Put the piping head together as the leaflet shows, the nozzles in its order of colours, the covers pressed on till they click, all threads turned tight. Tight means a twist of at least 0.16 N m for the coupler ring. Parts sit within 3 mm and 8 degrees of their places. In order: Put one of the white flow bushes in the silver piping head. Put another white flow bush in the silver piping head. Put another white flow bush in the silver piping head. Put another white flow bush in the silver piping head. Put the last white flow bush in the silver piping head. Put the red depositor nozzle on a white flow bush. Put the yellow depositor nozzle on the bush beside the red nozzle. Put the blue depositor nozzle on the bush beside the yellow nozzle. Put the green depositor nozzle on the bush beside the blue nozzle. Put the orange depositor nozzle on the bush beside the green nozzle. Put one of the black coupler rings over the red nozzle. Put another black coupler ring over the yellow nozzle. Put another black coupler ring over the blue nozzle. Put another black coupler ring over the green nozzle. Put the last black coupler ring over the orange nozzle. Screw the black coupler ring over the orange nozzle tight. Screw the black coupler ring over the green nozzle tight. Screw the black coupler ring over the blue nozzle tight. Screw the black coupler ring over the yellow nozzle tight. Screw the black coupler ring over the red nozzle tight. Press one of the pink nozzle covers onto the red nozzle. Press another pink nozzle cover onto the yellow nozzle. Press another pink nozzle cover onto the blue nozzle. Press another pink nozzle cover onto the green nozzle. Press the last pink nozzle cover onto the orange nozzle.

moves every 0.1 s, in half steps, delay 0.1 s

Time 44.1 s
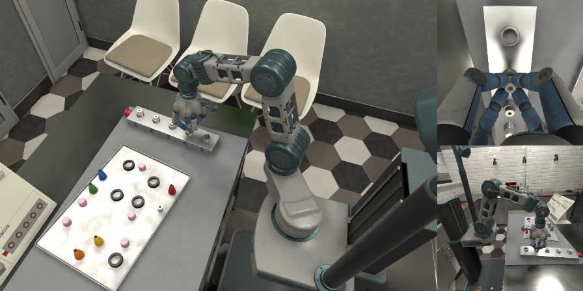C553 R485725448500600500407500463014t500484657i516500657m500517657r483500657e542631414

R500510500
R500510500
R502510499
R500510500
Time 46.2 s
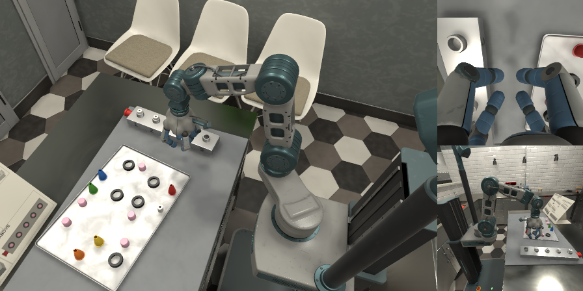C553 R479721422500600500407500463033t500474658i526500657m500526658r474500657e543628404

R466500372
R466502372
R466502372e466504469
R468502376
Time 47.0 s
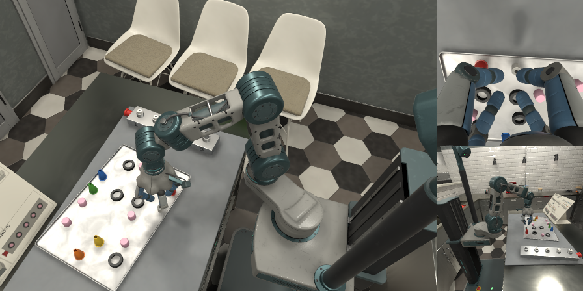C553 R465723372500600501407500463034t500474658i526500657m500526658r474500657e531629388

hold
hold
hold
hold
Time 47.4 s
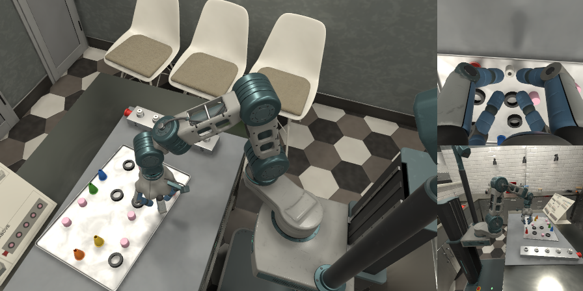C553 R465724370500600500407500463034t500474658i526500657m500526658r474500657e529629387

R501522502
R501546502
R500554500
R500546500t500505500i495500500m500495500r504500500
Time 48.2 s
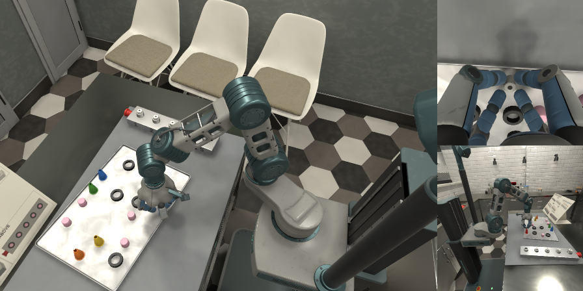C553 R465736370500600500407500463023t500479658i521500657m500522658r478500657e523631385

Rt500506500i495500500m500495500r504500500
Rt500506500i495500500m500495500r504500500
Rt500500499i499500500m500500499r504500501
Rt500503498i497500498m500496498r502500499
R500496500t500506497i492500496m500491496r506500497
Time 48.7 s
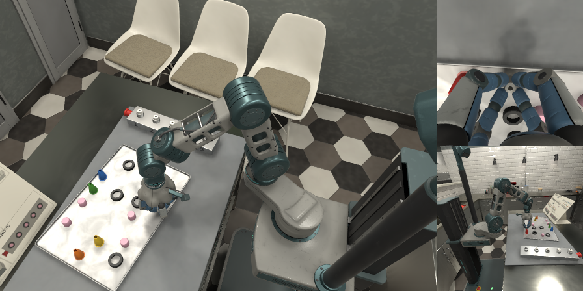C553 R465736370500600500407500463016t500484659i517500658m500519659r482500658e523631385

R500474500t500510496i487500494m500486494r510500494
R502450503t500508496i490500495m500489495r509500495
R510434517t500507497i491500496
R519430537t500508496i490500495m500488494r509500495
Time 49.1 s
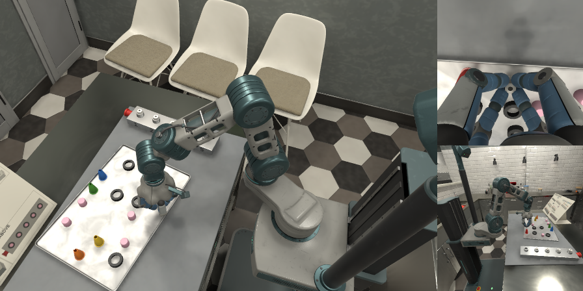C553 R465731370500600500407500463014t500485658i516500657m500518658r483500657e526630386

R533442566t500509496i488500494m500487494r511500495
R546460589i487500493m500485493r512500494
R553476601
R556488606
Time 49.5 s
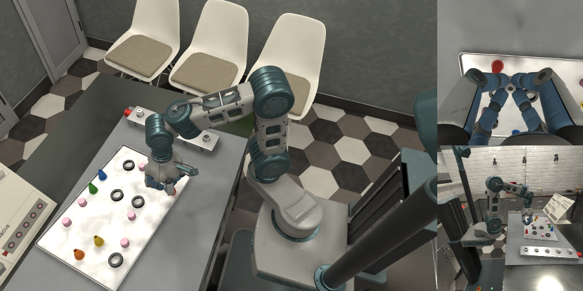C553 R472719384499600500407499463014t500485658i516500657m500517658r483500657e539627393

R555496607m500486493
R555500604
R555500604
R555500604
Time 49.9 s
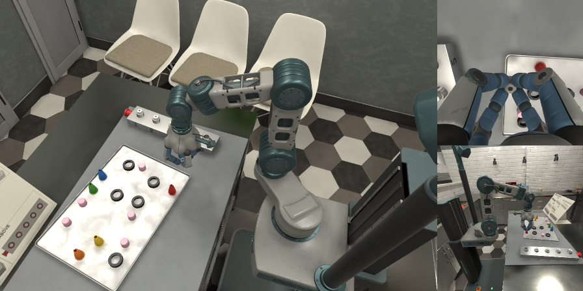C553 R484717407499600499407499463013t500485658i515500657m500517658r483500657e551627399

R555502607
R553504604e525502527
R547508590
R540512574
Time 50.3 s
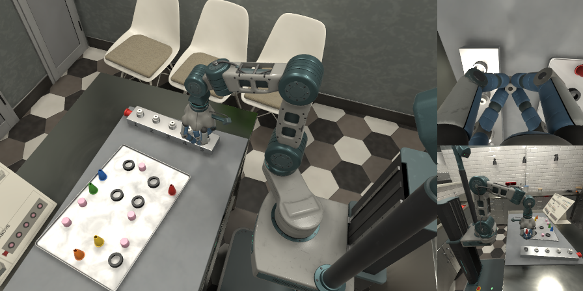C553 R494717427500600499407499463013t500485658i515500657m500517658r483500657e558627404

R523522544
R509530520
R504522507
hold
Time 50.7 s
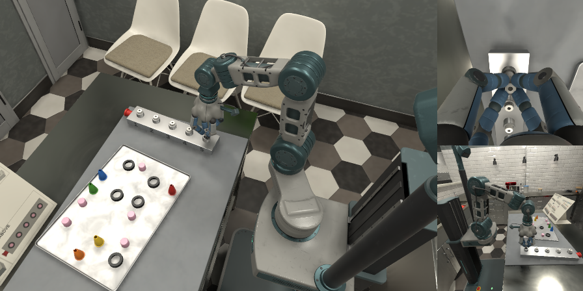C553 R502722441500600499407500463013t500485658i515500657m500517658r483500657e559627408

hold
R499500498
hold
hold
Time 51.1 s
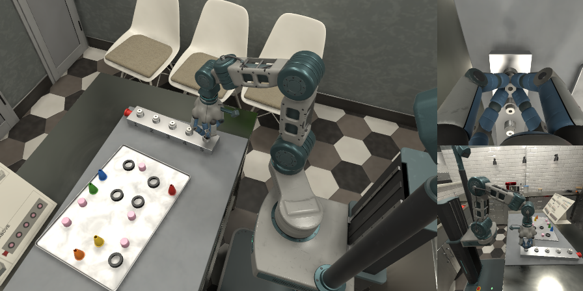C553 R502723441500600500407500463013t500485658i515500657m500517658r483500657e558627408

R500502500
R500506500
R500510500
R499510498
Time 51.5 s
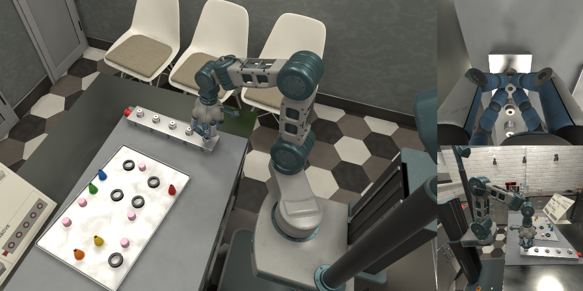C553 R502724441500600500407500463013t500485658i515500657m500517658r483500657e558628408

R499510498
R500510500
R502512499
R500512500
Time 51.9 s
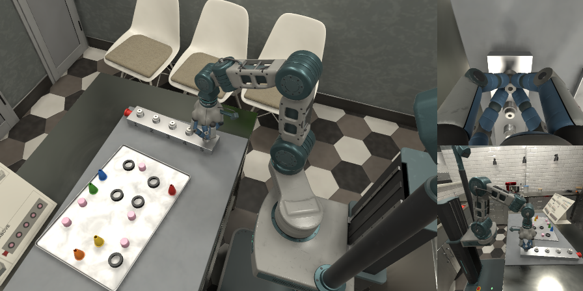C553 R502726441500600500407500463013t500485658i515500657m500517658r483500657e557628408

R500510500
R500510500
R500508500
hold
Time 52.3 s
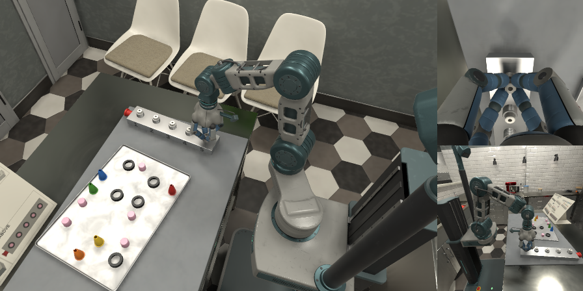C553 R502729441500600500407500463013t500485658i515500657m500517658r483500657e556628409

hold
R500500500t500505498i494500497m500493497r506500497
Rt500499500i501500500m500500501r499500500
R500498500t500498500i502500500m500502500r498500500
R500496500t500496500i504500500m500504500r496500500
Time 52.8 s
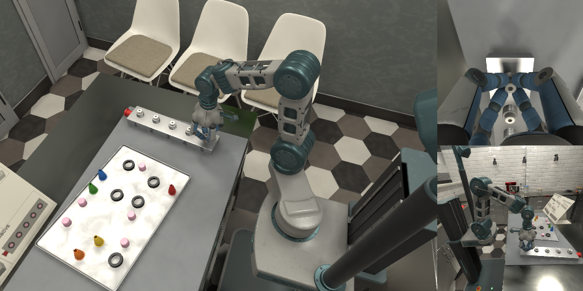C553 R502729441500600500407500463015t500485658i516500657m500518658r482500657e556628409

R500492500t500490500i509500500m500509499r491500500
R498486497r492500500
R492476486m500504499r496500500
R482468469t500499500i501500500m500500499r501500500
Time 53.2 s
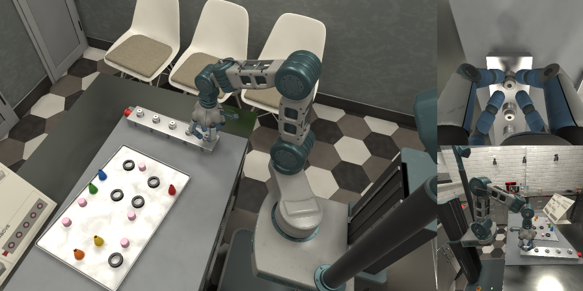C553 R502726440500600500407500463033t500475658i525500658m500526658r474500657e557628408

R467472438500502500500m500498500
R451480411500504500500m500499500r501500500
R442490395499504498500
R442496390499504498500
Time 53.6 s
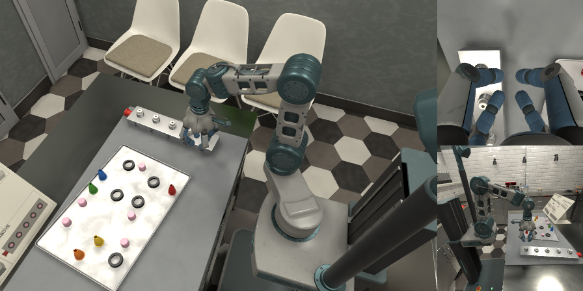C553 R495721428499600500407500464032t500474658i525500658m500525657r475500657e557627404

R442500390500504500500
R442502390500506500500
R442506395
R447508404498504501500
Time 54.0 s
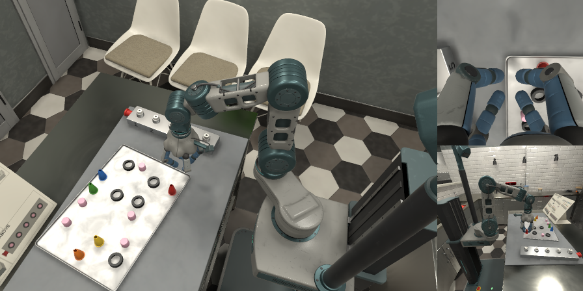C553 R481721401500600501405501469032t500474658i525500657m500525657r475500657e548627398

R462516430
R478520457498502501500
R490514483
hold
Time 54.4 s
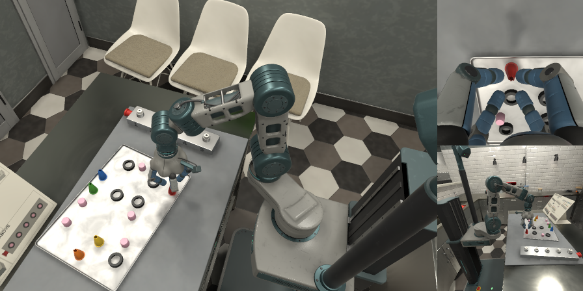C553 R473724388500600500404500470032t500474658i525500657m500525657r475500657e538627393

hold
R500500500
R500506500
R500528500
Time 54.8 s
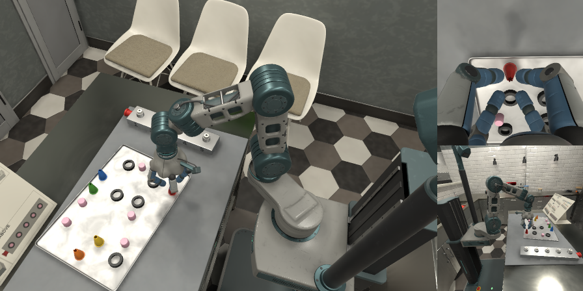C553 R473725387500600500404500470032t500474658i525500657m500525657r475500657e538628393

R501552502
R500560500e472512504
R500554500t500506499i495500500m500495500r504500500
R501534502
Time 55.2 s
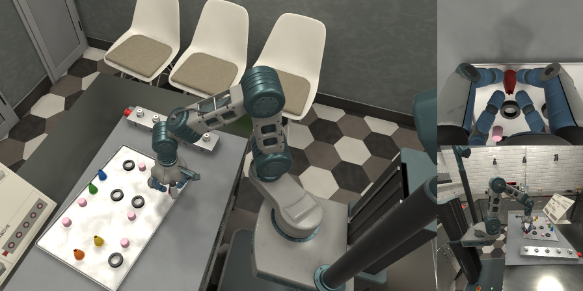C553 R473735387500600500404500470032t500475658i525500658m500525657r475500657e533629393

R500516500t500506500i495500500r504500500
Rt500504500i495500500m500495500r504500500
R500502500t500499500i499500500m500501500r504500500
R500502500t500502498i496500498m500496498r503500498
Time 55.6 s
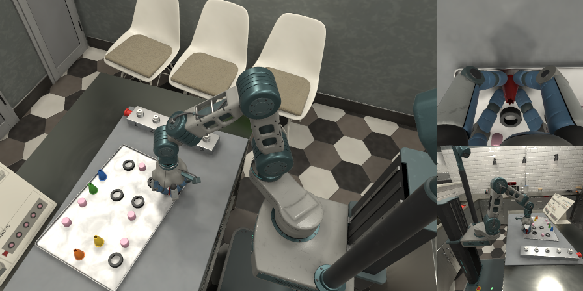C553 R473739388500600500404500470022t500480658i520500658m500521658r479500658e531630393

Rt500506497i491500495m500491495r508500496
Rt500509496i486500493m500486494r512500494
Rt500506498i491500496m500491496r508500496
R500496500
R500474500
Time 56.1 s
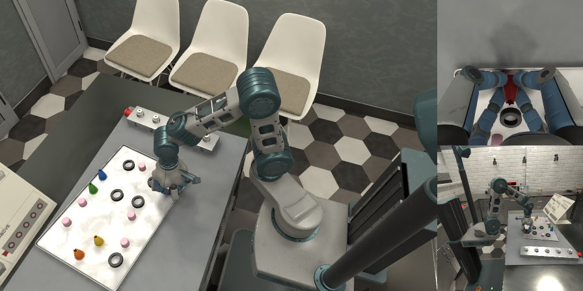C553 R473739388500600500404500470020t500481657i519500657m500520657r480500657e530630393

R498446501
R495420512
R488408528t500506497i490500495m500490496r509500496
R475416556500498500500t500507497i489500495m500489495r510500495
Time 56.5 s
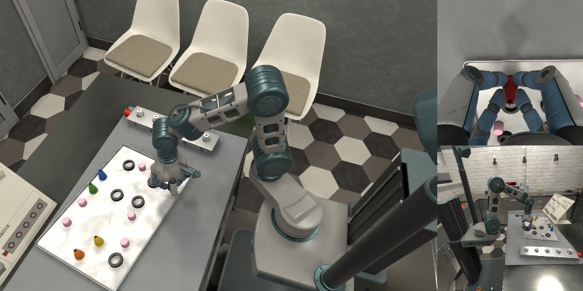C553 R473728388499600500405499470020t500481657i519500657m500520657r480500657e536628394

R463434581t500508496i488500494m500488494r512500494
R454460600501498497500
R450480609501496497500r511500495
R448494615t500507497
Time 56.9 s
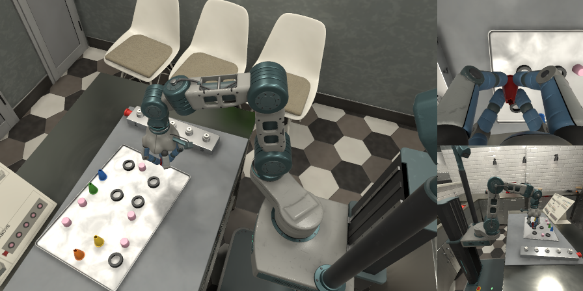C553 R465713404500600500405500469019t500482657i519500657m500520657r480500656e535629397

R449500617501498502500
R448502615501498502500
R448502615503496501500
R447502616503496501500
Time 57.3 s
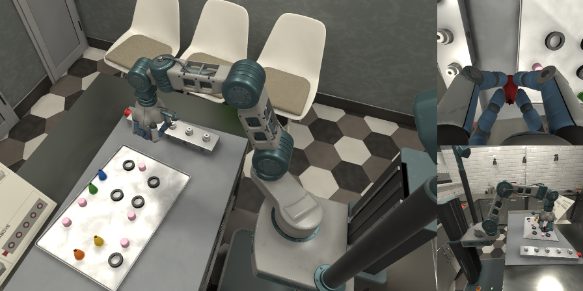C553 R454712429500600499406500467019t500482657i519500657m500520657r480500657e521635406

R447504613
R451506607501498502500
R453510599
R460518587505498504500e438580533
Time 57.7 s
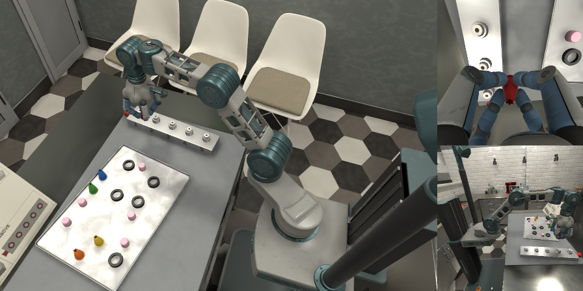C553 R443713453501600499406500465019t500482657i519500657m500520657r480500657e506649418

R465530575509498511500e463554519
R474538552509498511500e481534515
R491546528505498504500e493524511
R496538509500500500500e497514506
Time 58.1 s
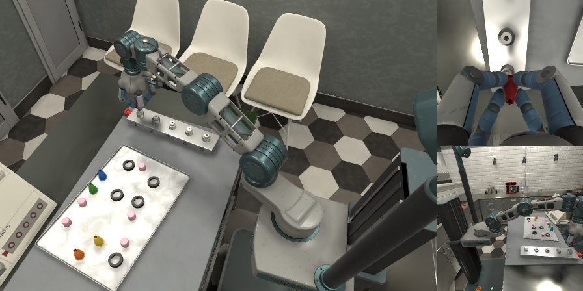C553 R436718468496600503407497463019t500482657i519500657m500520657r480500657e497663424

R498518501e498502501
R499504498500500500500i489500495m500489495r510500496e499500498
Rt500505498i492500496m500492496r507500497
hold
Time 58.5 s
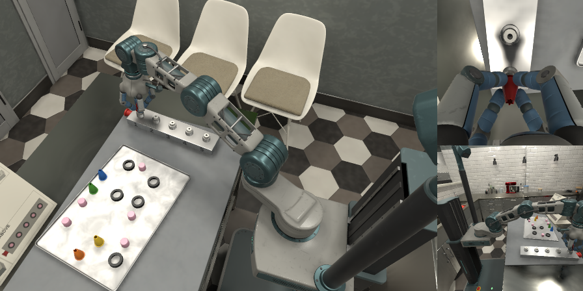C553 R436723469496600503407497463019t500482657i519500657m500520657r480500657e496665425

hold
R500502500
R498506501
R498510501
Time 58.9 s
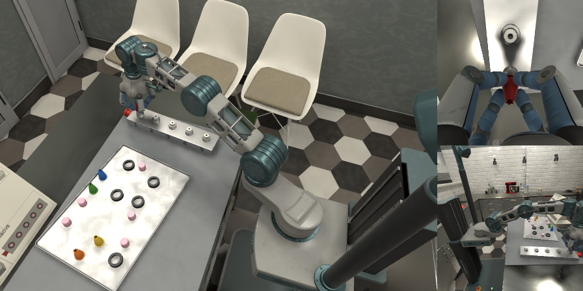C553 R436723469496600503407497463020t500481657i519500657m500520657r480500657e496665425

R498510501
R500510500499500498500
R501510502
R500510500
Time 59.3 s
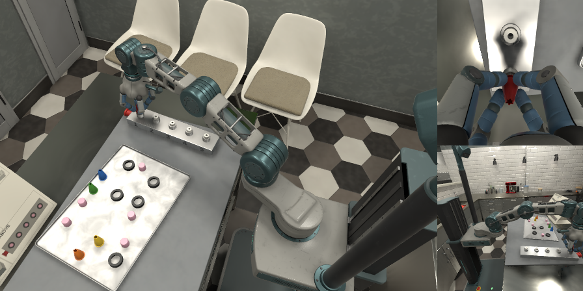C553 R435725469496600503407498463020t500481657i519500657m500520657r480500657e496666425

R500508500
R502506499
hold
R500502500
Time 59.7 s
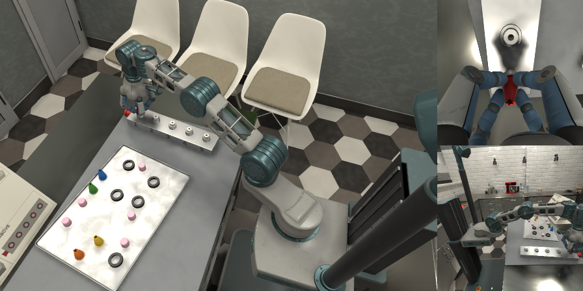C553 R435727469497600502407498463020t500481657i519500657m500520657r480500657e496666425

hold
Ri492500497m500492497
R500500500t500502499i496500499m500496499r504500499
Rt500499500i501500500m500501500r499500500
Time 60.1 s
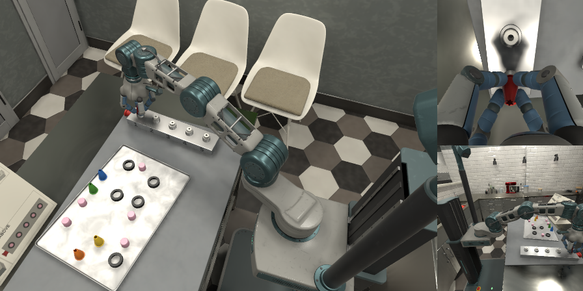C553 R435727469497600502407498463020t500481657i519500657m500520657r480500657e496666425

R500498500t500497500i502500500m500502500r498500500
Rt500496500i504500500m500504500r496500500
R500494500t500492500i508500500m500508500r492500500
R500488500m500505500r494500500
